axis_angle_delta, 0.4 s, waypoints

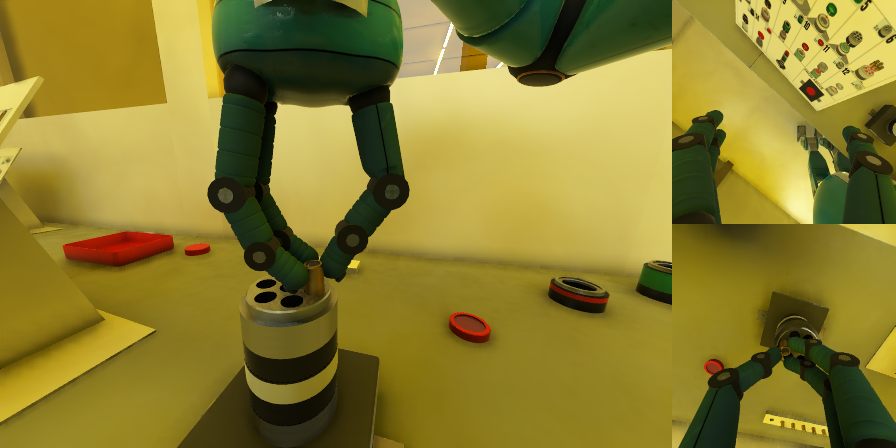R 313 -79 142, 0 0 -100, 35 94 0, 3, tips 0 -10 146, 12 12 147, -12 6 146. L 361 329 308, 24 0 -97, 0 -100 0, 126, tips 0 75 145, 12 -74 147, -12 -74 147. Base. Camera 190 -38 190, 89 -39 -22, -40 -91 0

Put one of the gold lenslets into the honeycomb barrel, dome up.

right position: 0.0 0.0 -0.4; gripper: 0.0; thumb: 0.0 0.4 -0.1; index: 0.0 -0.6 -0.2; middle: 0.0 0.0 0.0
left position: 0.0 0.0 0.0
base: 0.0 0.0 0.0
